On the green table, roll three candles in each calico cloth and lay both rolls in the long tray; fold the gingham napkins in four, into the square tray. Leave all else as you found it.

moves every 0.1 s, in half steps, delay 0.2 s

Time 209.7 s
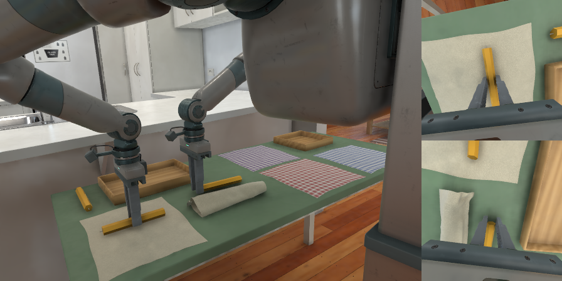C514 R484598469500600500449500586023e549487502 L443599426500600500448500586024e400485369

R502506499
R502504499
R502498499
hold
hold
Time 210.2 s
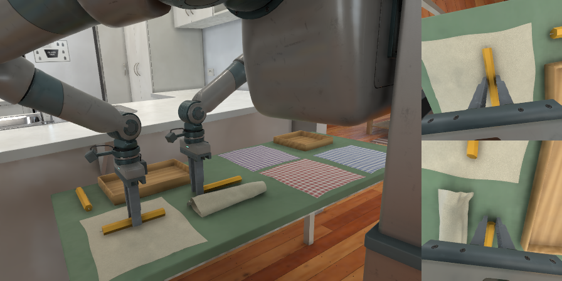C514 R484599469500600499449501586023e549487502 L443599426500600500448500586024e400485369

hold
hold
hold
R502498499501500502510
R502498499501500502515
R502500499 L502498499
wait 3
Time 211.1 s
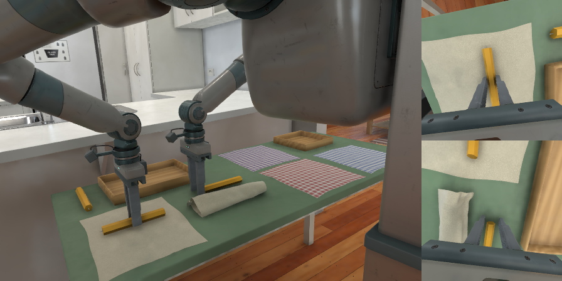C514 R484600469500600500449500586038e549487502 L443599426500600500448500586024e400485369

R502498499502500499500 L502498499500500500510
L502498499500500500503
hold
hold
L502498499500500500507
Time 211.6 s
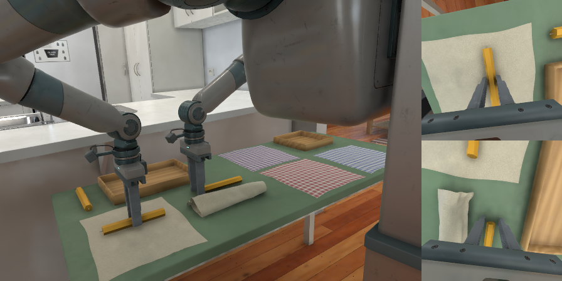C514 R484600469500600500449500586038e549487502 L443599426500600500448500586027e400485369

hold
hold
hold
L502494499500500500503
R504498502 L502478499500498500500
R508498504 L502458499500496500500
